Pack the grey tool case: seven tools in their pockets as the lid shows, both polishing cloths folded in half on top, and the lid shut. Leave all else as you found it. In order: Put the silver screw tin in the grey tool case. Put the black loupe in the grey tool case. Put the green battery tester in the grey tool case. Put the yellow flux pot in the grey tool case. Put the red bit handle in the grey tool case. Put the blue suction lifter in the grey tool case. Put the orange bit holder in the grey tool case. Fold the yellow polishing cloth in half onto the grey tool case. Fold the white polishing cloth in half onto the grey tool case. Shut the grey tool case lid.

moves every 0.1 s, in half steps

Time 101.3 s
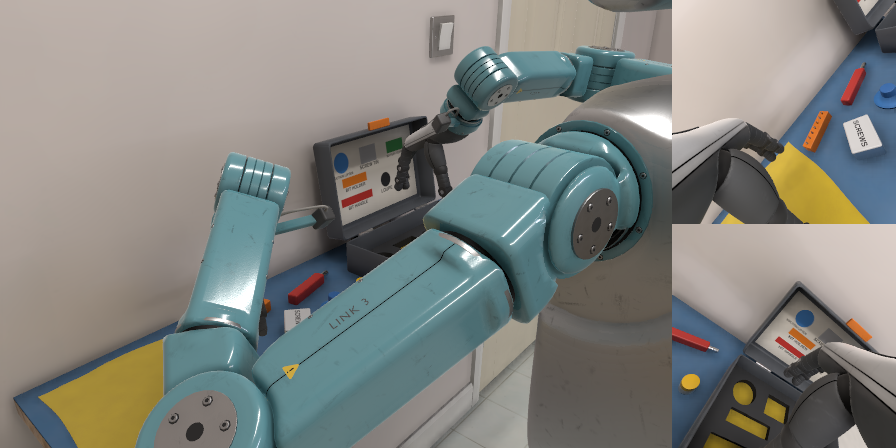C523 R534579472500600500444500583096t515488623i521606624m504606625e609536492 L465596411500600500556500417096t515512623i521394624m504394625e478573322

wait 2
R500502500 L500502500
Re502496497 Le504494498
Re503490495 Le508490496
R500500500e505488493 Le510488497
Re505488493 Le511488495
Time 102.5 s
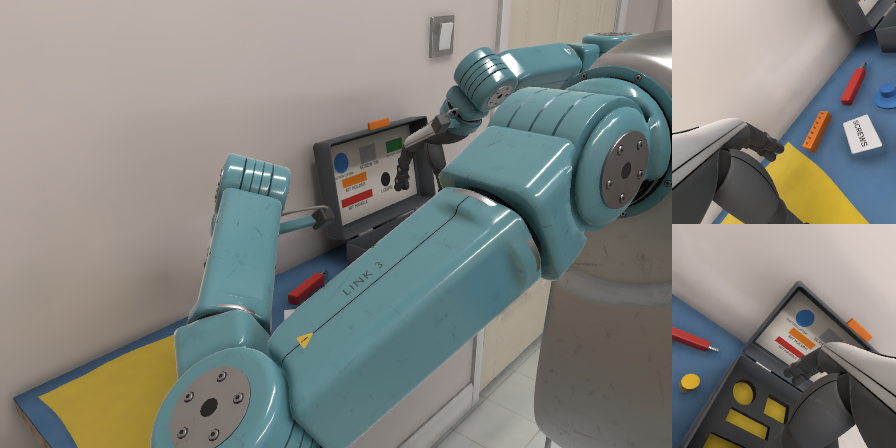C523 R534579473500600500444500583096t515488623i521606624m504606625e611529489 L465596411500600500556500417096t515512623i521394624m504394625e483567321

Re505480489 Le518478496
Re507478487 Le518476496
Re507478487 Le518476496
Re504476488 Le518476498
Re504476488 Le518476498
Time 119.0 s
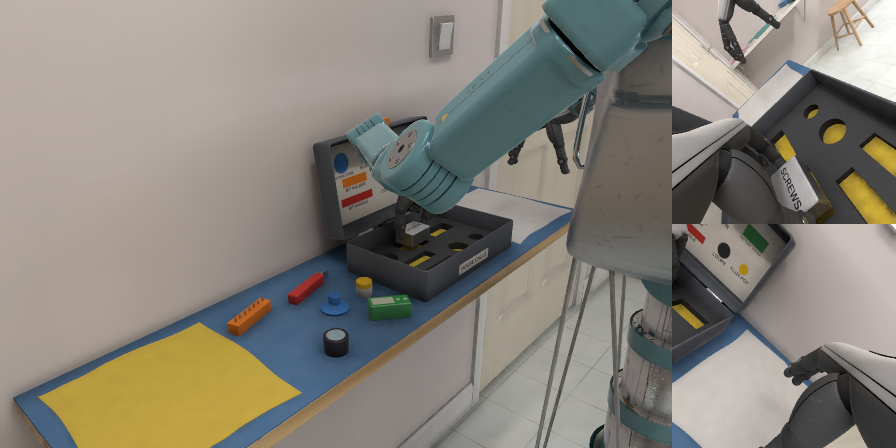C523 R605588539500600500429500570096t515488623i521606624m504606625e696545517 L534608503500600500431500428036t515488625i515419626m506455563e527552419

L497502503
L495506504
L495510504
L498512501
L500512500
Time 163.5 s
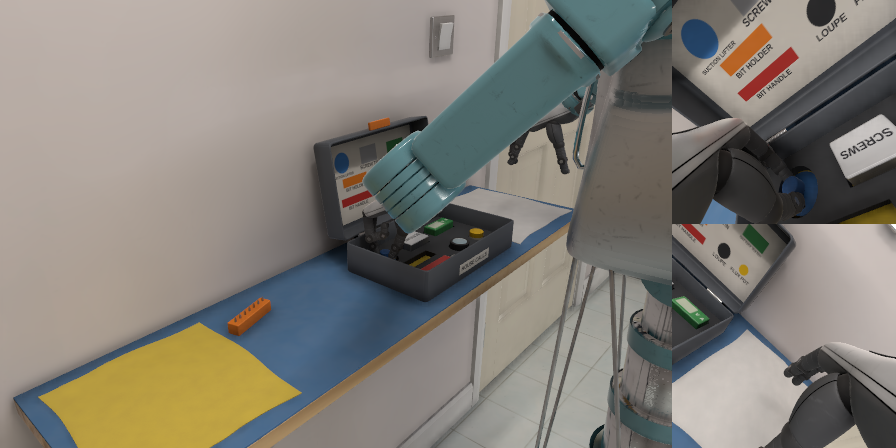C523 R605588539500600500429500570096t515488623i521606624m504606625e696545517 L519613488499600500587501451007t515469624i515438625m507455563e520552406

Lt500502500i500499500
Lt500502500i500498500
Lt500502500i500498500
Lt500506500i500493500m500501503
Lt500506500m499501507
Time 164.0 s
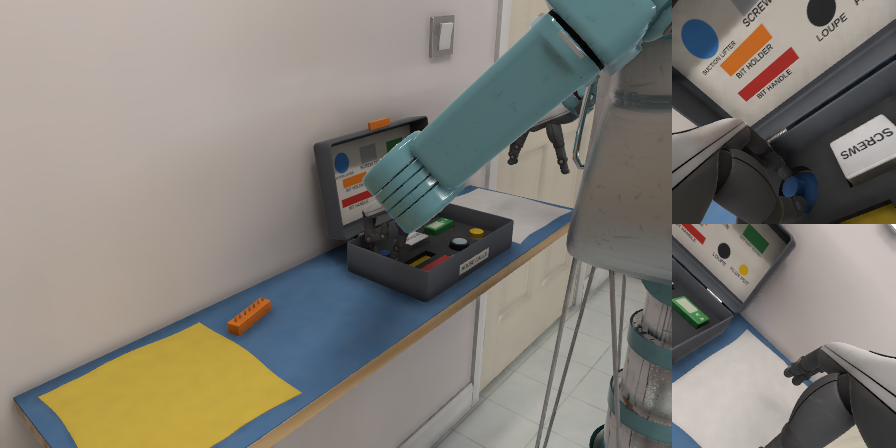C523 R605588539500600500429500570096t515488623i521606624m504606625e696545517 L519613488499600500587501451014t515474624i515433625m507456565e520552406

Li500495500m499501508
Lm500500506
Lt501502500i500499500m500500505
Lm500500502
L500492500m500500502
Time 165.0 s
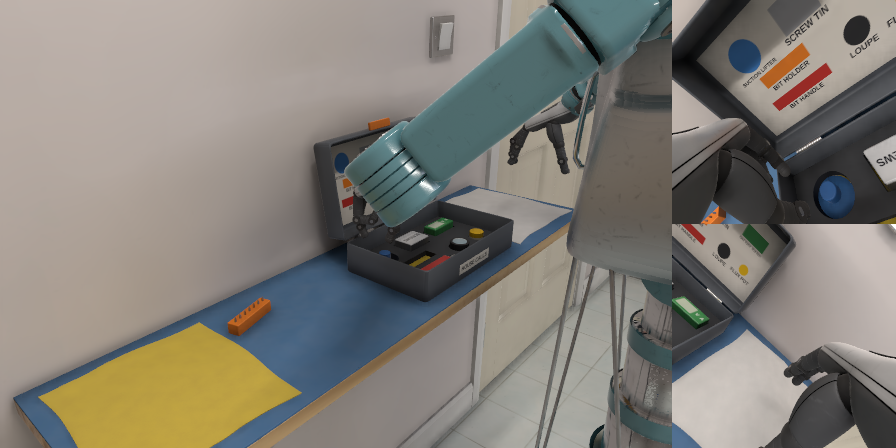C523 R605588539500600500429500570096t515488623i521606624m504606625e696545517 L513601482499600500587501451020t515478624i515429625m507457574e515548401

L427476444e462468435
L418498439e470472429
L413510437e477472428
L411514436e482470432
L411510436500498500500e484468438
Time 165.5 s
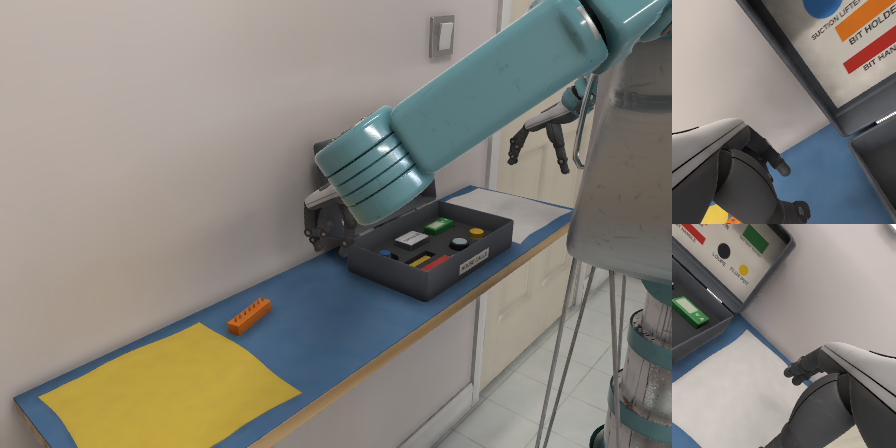C523 R605588539500600500429500570096t515488623i521606624m504606625e696545517 L494601468500600500587500451020t515478624i515429625m507457574e507540384

L409508435
L411504436
L411498436
L415500438500498500500
L421508443
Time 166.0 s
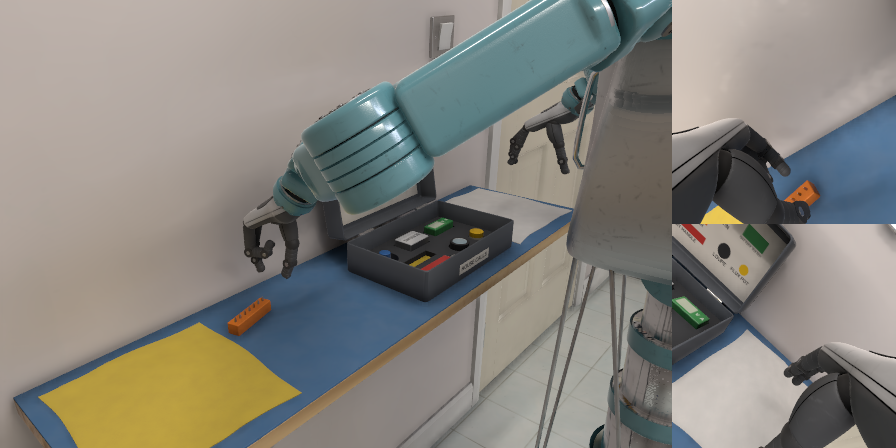C523 R605588539500600500429500570096t515488623i521606624m504606625e696545517 L469602450500600500588500453020t515478624i515429625m507457574e505532370

L438518453
L459526469
L477524482
L492514494
hold
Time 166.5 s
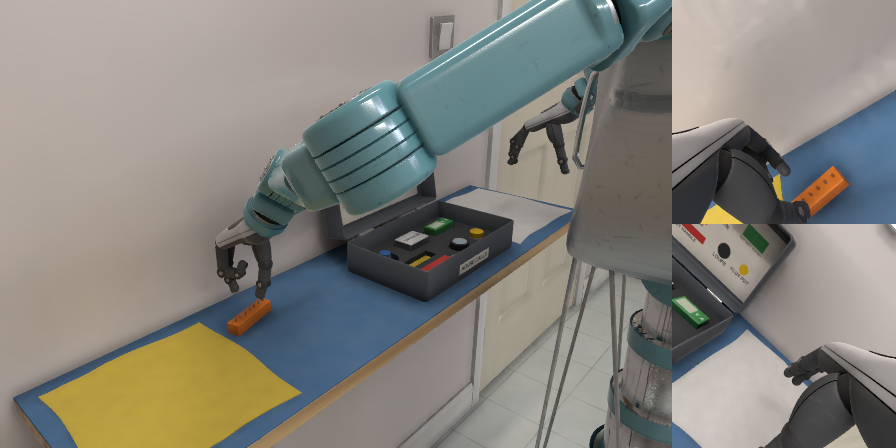C523 R605588539500600500429500570096t515488623i521606624m504606625e696545517 L461607444500600500588500453020t515478624i515429625m507457574e505532368

hold
L500522503500502500500
L498544504500504500500e503514519
L498552504
L498542504
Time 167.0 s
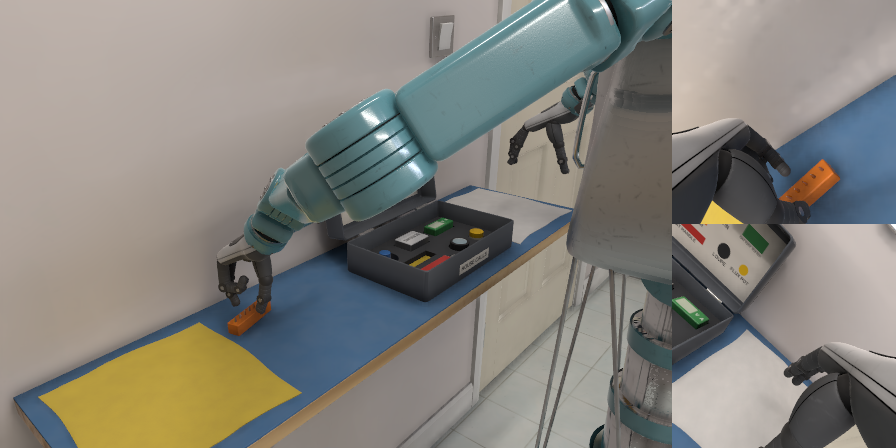C523 R605588539500600500429500570096t515488623i521606624m504606625e696545517 L460615445500600500587500451020t515478624i515429625m507457574e506534371

L501526502
L500510500
hold
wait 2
Lt500495500i500505500
Lt500490500i500511500
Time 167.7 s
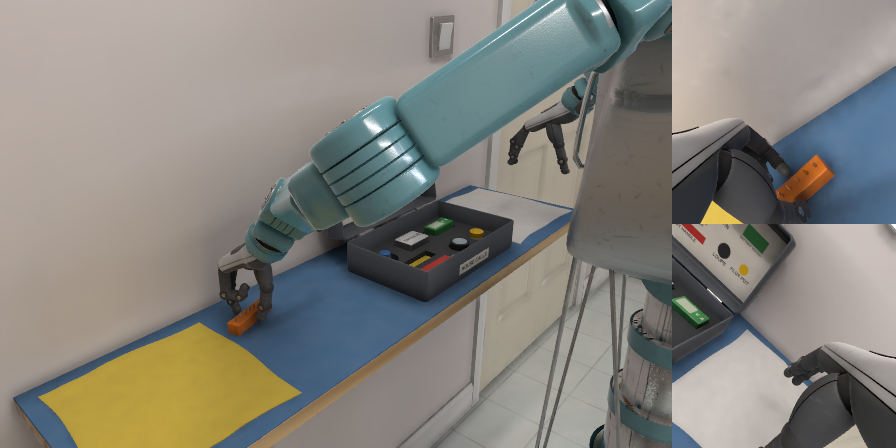C523 R605588539500600500429500570096t515488623i521606624m504606625e696545517 L460617445500600500587500451019t515477624i515430625m507457574e507536372

Lt499489500i500512500
Lt500498500i500501499
Lt501498499i501503498m500500499
Lt501492497i502509496m500500497
Lt501487496i502513496
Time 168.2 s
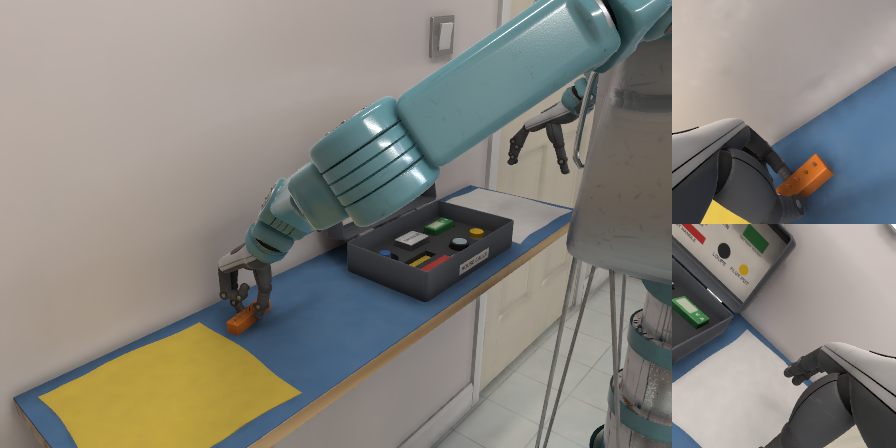C523 R605588539500600500429500570096t515488623i521606624m504606625e696545517 L460617445500600500587500451009t516471624i516437624m507457573e507536372

Lm500500497
L508492504t501487496i502512496m500500497
L523478512500502500500m500500497
L540460524500504500500i501513496m500500497
L559446534500504500500m500500497
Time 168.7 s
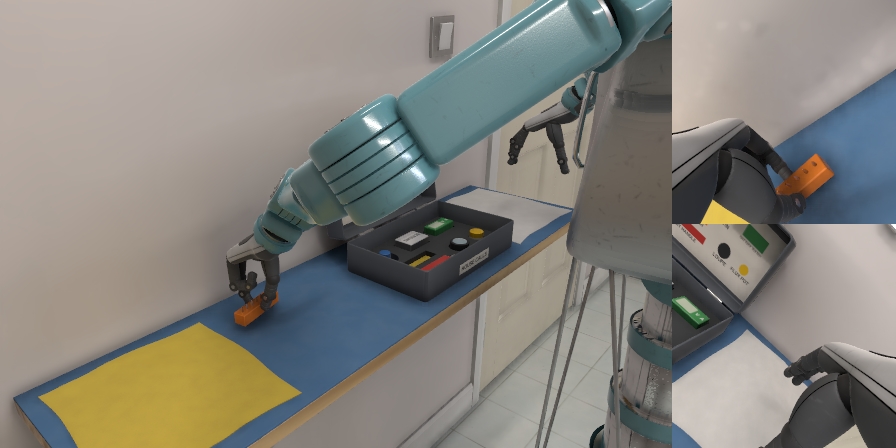C523 R605588539500600500429500570096t515488623i521606624m504606625e696545517 L465613447500600500587500450007t516470623i516438624m507457568e506535371

L575442539500506500500
L584450545500506500500i502513496m500500497
L591460547500508500500e497504515
L598470549502510499500e499510524
L598476549500510497500m500499498e503518531
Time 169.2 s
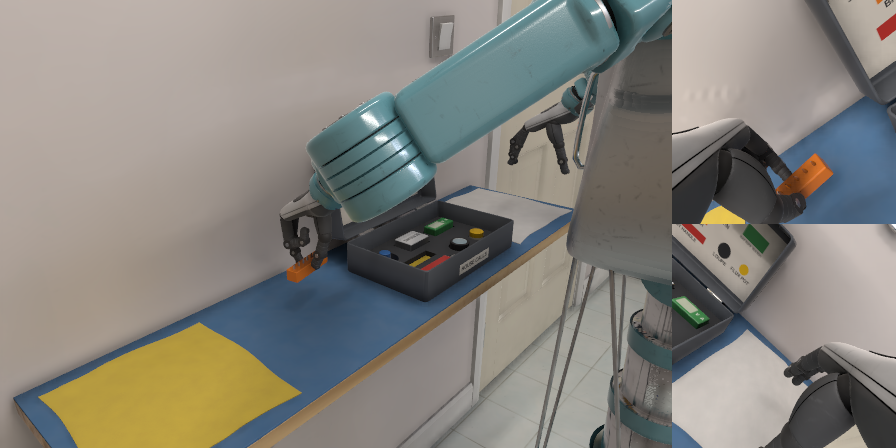C523 R605588539500600500429500570096t515488623i521606624m504606625e696546517 L487601459500600500583501445007t516470623i515438625m507457564e506535373

L598480549499510498500e508524540
L596484550500510500500e510528549
L596488553500510500500e513530557
L594494557500508500500e518534566
L591498562500508500500e526534575
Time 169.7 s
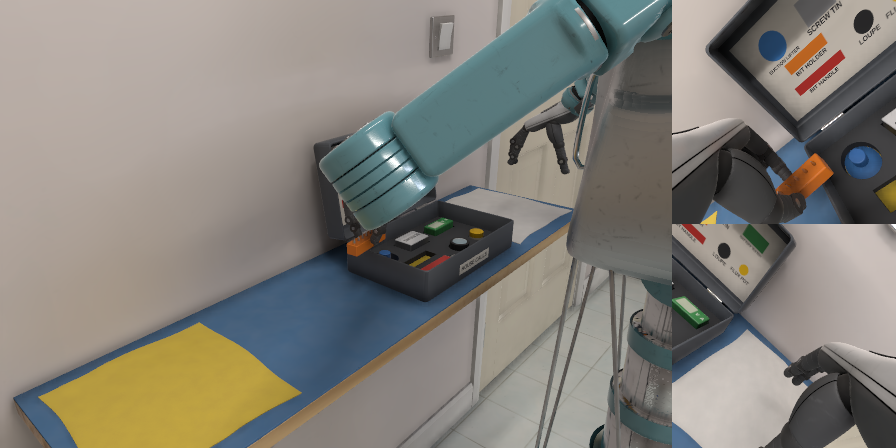C523 R605588539500600500429500570096t515488623i521606624m504606625e696545517 L512597472500600500578500438008t516470623i515438625m507456563e509543386

L585508562500508500500e530532574
L576518557499508498500e532530567
L561530543500508500500e531526550
L545540525500508500500
L533544512502506499500
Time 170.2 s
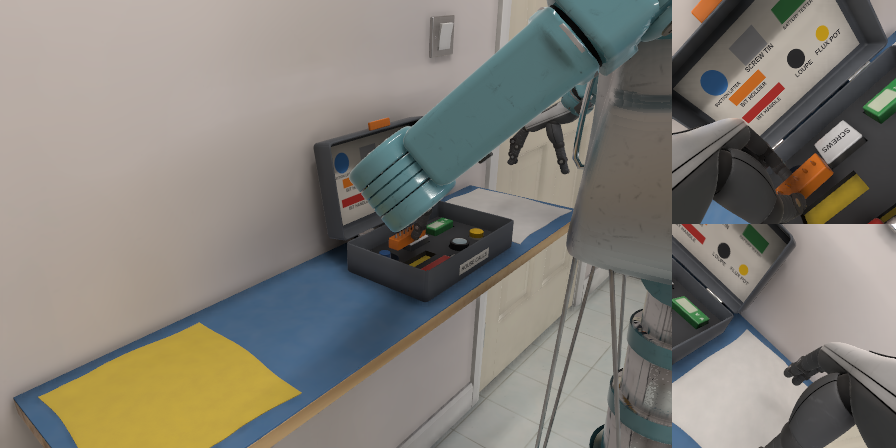C523 R605588539500600500429500570096t515488623i521606624m504606625e696545517 L530603485500600500574500433008t516470623i515438625m507456563e517550401

L524542504502506499500
L516530500
L507514499500502500500
hold
hold
hold
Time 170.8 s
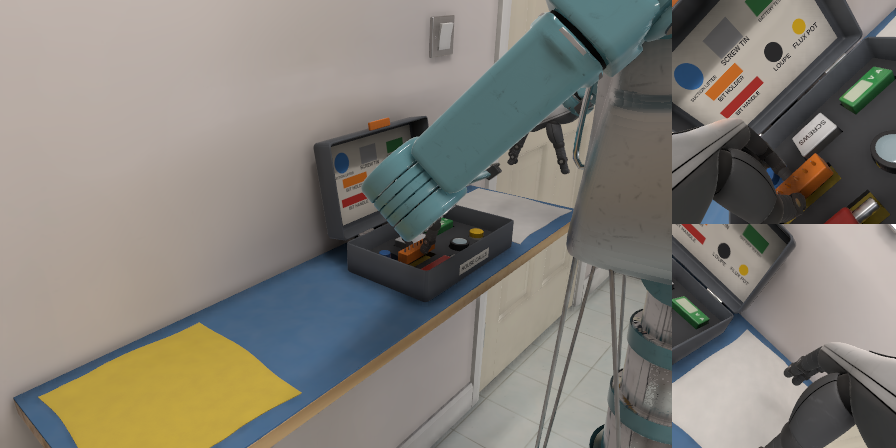C523 R605588539500600500429500570096t515488623i521606624m504606625e696545517 L533609485500600500572500431008t516470623i515438625m507456563e520553401

L500504500500502500500
L500510500
L500514497500502500500
L502512499
L500510500
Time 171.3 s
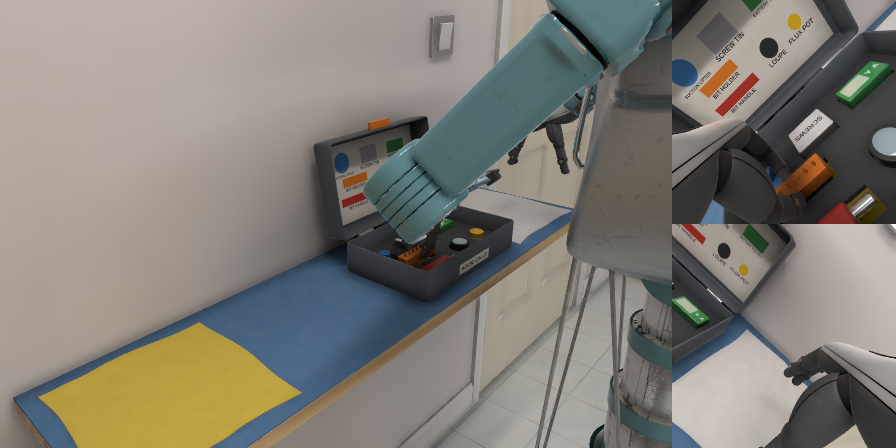C523 R605588539500600500429500570096t515488623i521606624m504606625e696545517 L533611485500600500571500430008t516470623i515438625m507456563e520553401

L500510500
L500510500
hold
L500502500
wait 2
Rt500501500i500499500m500499500 L500500500t501489497i502511497
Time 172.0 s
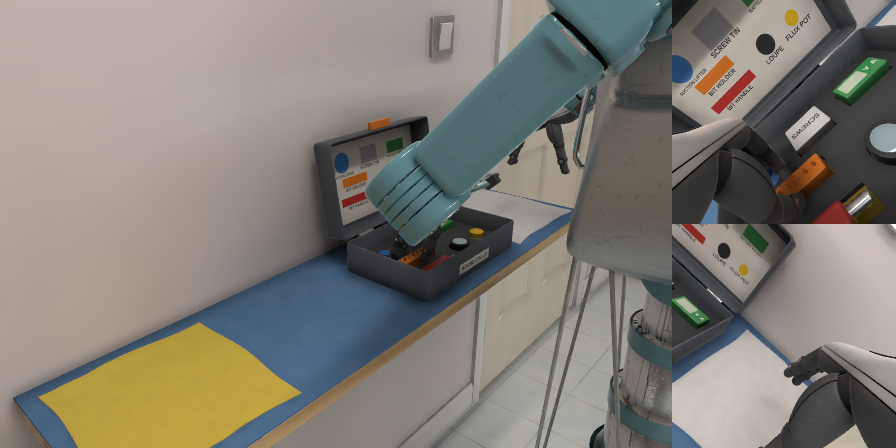C523 R605588539500600500429500570096t515488623i521606624m504606625e696545517 L533613485500600500571500430008t516470623i515438625m507456563e521554401

Rt500506501i500494501m500493500 Lt500495499i501505499
Rt500511501i500489501m500488500 Lt500501500i500499500
Rt500515501i500486501m500488500
Rt500513500i500488500m500488500 Lt500502500i500499500
Rt500512500i500489500m500488500 Lt500502500i500498500
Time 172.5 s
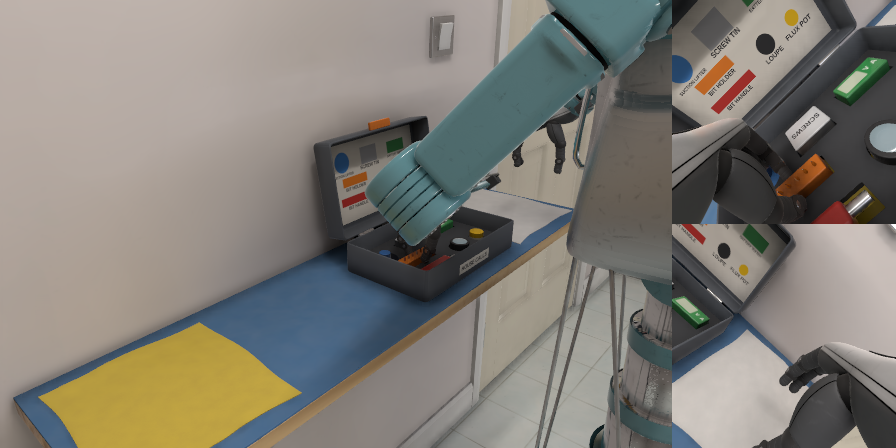C523 R605588539500600500429500570070t515505624i521589626m504590625e696545517 L533613485500600500571500430011t515472624i515436625m507456563e521554401

Rt500513500i500489500m500488500 Lt500504500i500496500
Rt500506500i500490500m500489500 Lt500503500i500497500
Rt500504500i500495500m500495500 Lt500503500i500497500m500501505
Rt500503500i500497500m500496500 Li500497500m500501506
Rt500504500i500496500 Lm500500506
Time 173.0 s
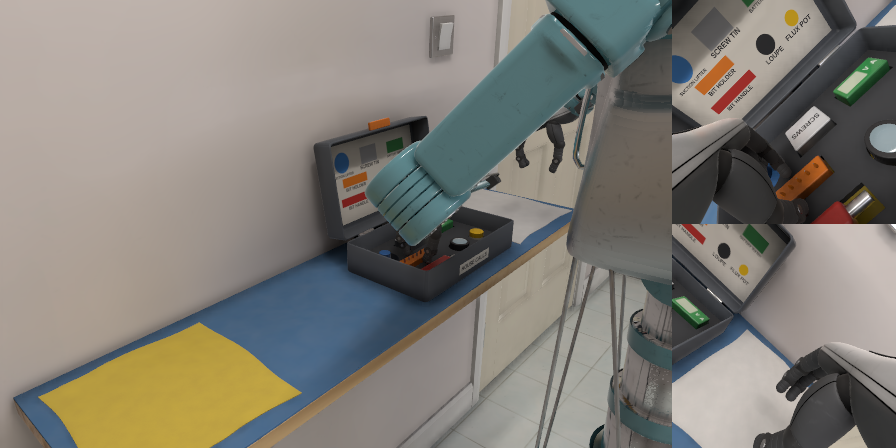C523 R605588539500600500429500570049t515515624i521578626m504578625e696545517 L533613485500600500571500430017t515476624i515431625m507457568e521554401

Rt500499500i500499500m500499500 Lt500502501m499500506
Rt500501500 Lm499500505
R494500492 L499484498m500501503
R483500483 L497462497m500500502
R467500470 L490436491e472476495
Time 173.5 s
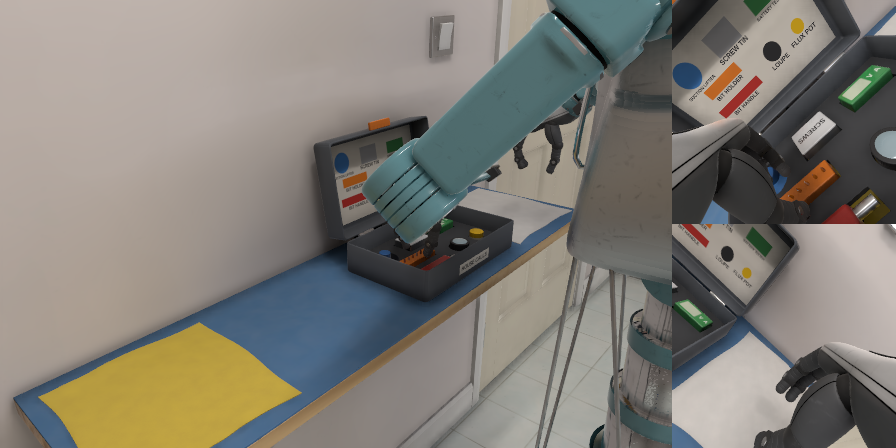C523 R603588538500600500428500570047t515516624i521577626m504578625e694547516 L533609485500600500571500430019t515478625i515430625m506457573e520553400

R456502463 L482420481e463466487
R447502455 L466418463500502500500
R442502452500502500500 L456430441
R443502454 L445448428
R448502460 L438460432
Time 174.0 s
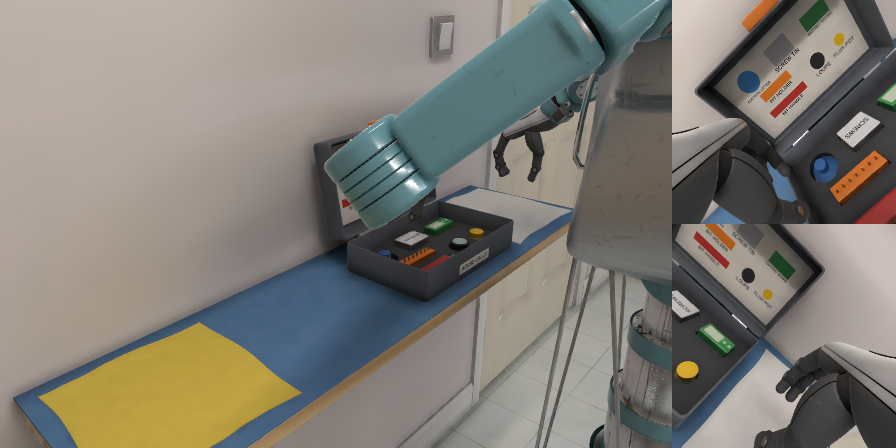C523 R589589525500600500429500571047t515516624i521577626m504578625e679559512 L522590471500600501570501429019t515478625i515430625m506457574e510543389

R460502471 L444478448
R471502480 L458494462
R484502490 L476504478
R493500495 L491504492498502501500
hold
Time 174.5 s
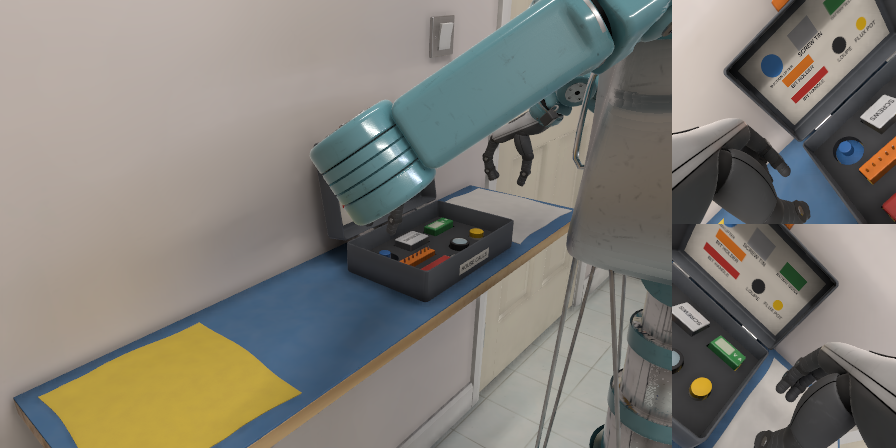C523 R584589522500600500429500571047t515516624i521577626m504578625e671563510 L515589464500600500570500428019t515478625i515430625m506457574e507538377

L501500502500500500500
Le496494501
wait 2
L500500500
Li500499501
Lt500505501i500493502m500499506
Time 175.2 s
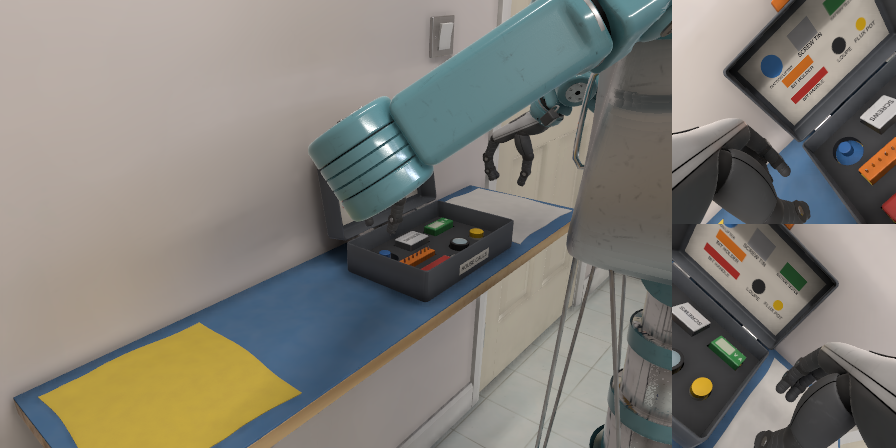C523 R584589522500600500429500571047t515516624i521577626m504578625e671563510 L515589465500600500570500429019t515478625i515430625m506457574e506537378

Lt500516502i500482502m499496525
Lt500527500i502473500m498465547
Lt500529497i505474497m496441543
Li505483497m499444524
Lm500470504
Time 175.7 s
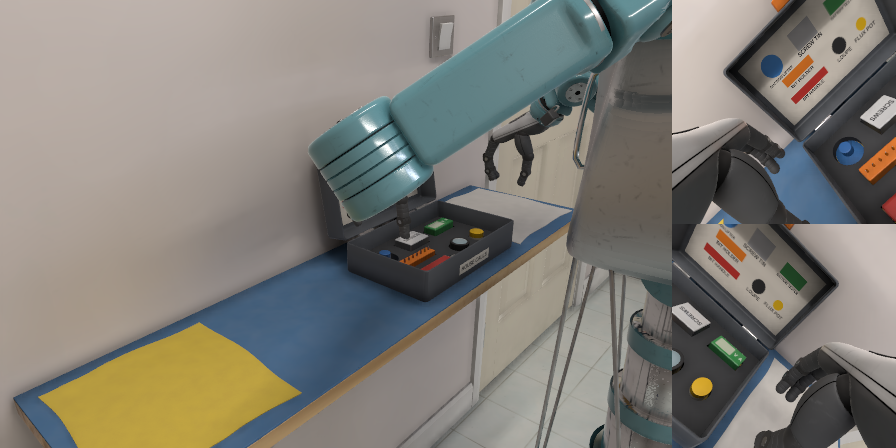C523 R584589522500600500429500571047t515516624i521577626m504578625e671563510 L515589465500600500570500429091t515508624i519399626m503406626e506537378

Lm501488499
hold
hold
hold
hold
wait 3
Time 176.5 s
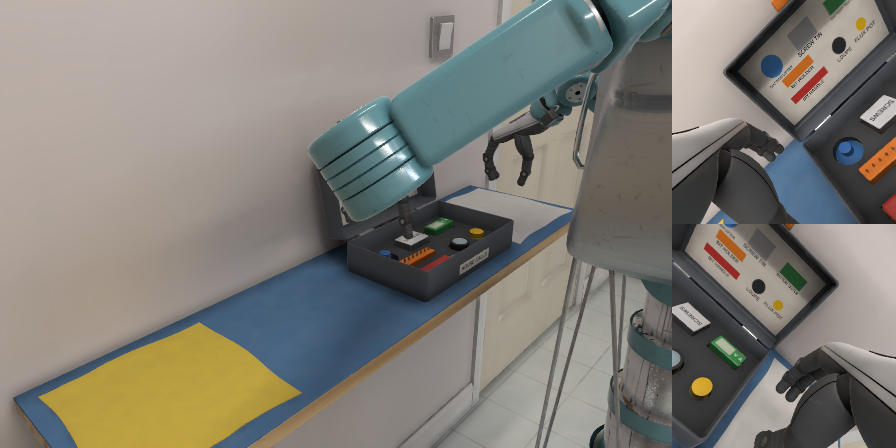C523 R584589522500600500429500571047t515516624i521577626m504578625e671563510 L515589465500600500570500429096t515512623i521394624m504394625e506537378

R486500486 L488500492t500492501i500507501m500504500
R467500470 L475498479t500486501i500512501m500509500
R444500455500502500500 L461498465t500484501i500515501m500513500
R428500445 L454496455500502500500t500486500i501512500m500513500
R420498439 L453496453t500486500i501512500m500513500
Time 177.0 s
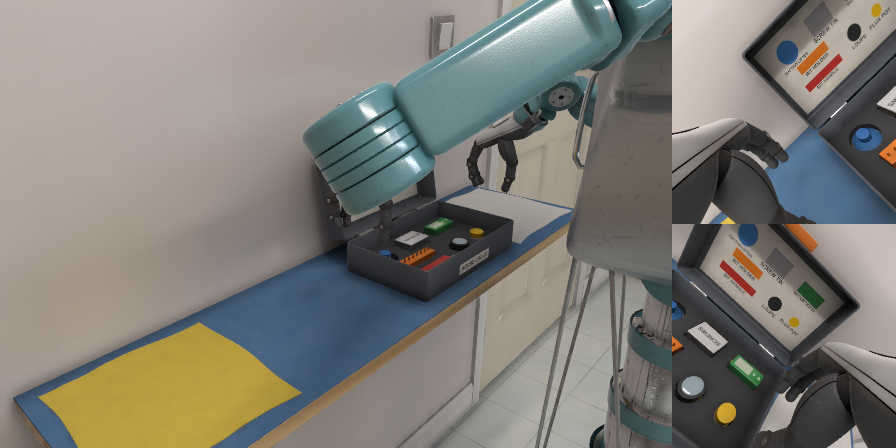C523 R571589512500600500430500571047t515516624i521577626m504578625e659567505 L507588457500600500569500428068t515493624i521412625m504409625e505532370

R418498439e408512467 L459500454t500493500i500512500m500512500
R418498439501502502500e409504466 L471504462t500493500i500505500m500512500
R416500437e412500464 L483506473t500496500i500505500m500505500
R418500436 L491504486t500496500m500504500
R419500437 Lt500497500i500504500m501500500
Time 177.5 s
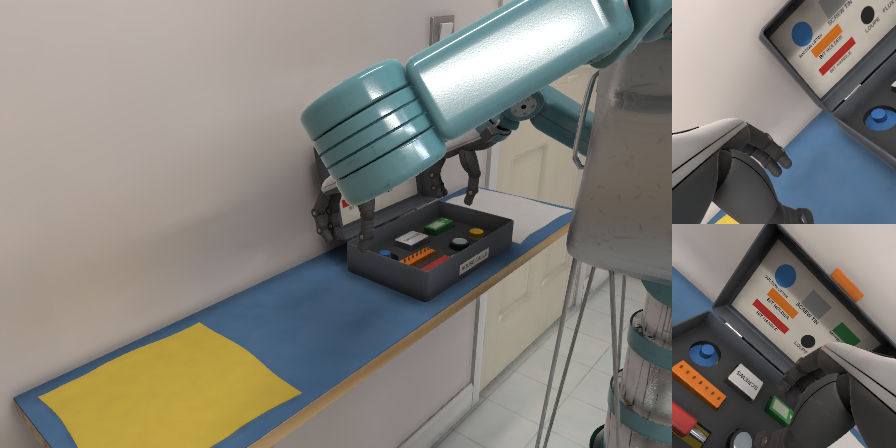C523 R550589495500600500431500572047t515516624i521577626m504578625e635568496 L501589450500600500569500428048t515484624i521422625m504421625e506527361

R425498438e424482465 Lt500500501i500501500m500502500
R433500439e429474484 Lt500497500i500503500
R448500453e444474502 Lt501500500i500499500
R466502468e460478508 Lt500500499i500499500
R484500484e480488507 Lt500501500
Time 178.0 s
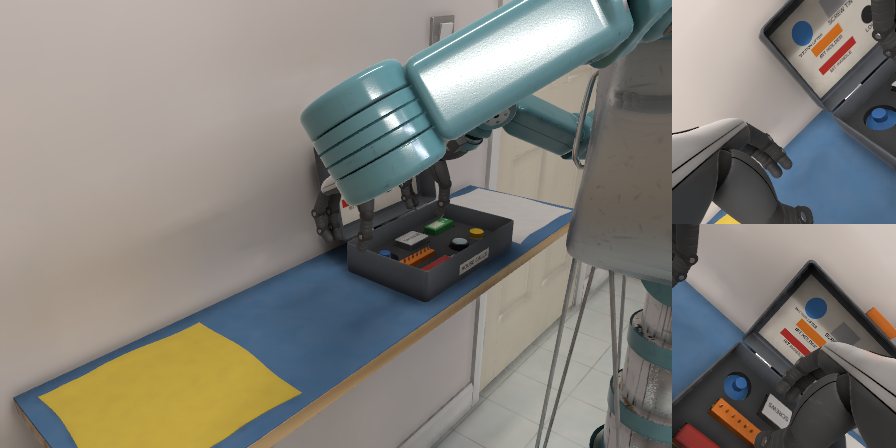C523 R536589483500600501431499572047t515516624i521577626m504578625e619563492 L501589450500600500569500428046t515483624i521423625m504422625e506527361

R495500494 L500498500
hold
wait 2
B500503500
B500509500
B500518501
